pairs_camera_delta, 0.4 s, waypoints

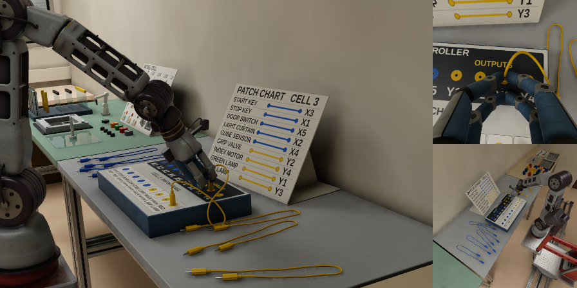R -31 93 1438, 46 78 43, 52 16 -84, 1, tips 19 -8 146, 18 9 146, -18 6 146, -18 -5 146. Base. Camera 510, -6 -97 -23

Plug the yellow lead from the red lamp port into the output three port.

position x=+0 y=+3 z=+1 rotation rx=-0.3 ry=-0.2 rz=+0.9 grip=-1 thumb thumb_x=+0 thumb_y=-1 thumb_z=-1 index index_x=+0 index_y=-1 index_z=-1 middle middle_x=+0 middle_y=+1 middle_z=-1 ring ring_x=+0 ring_y=-1 ring_z=-1 | base forward=+0 left=+0 turn_left=+0.0
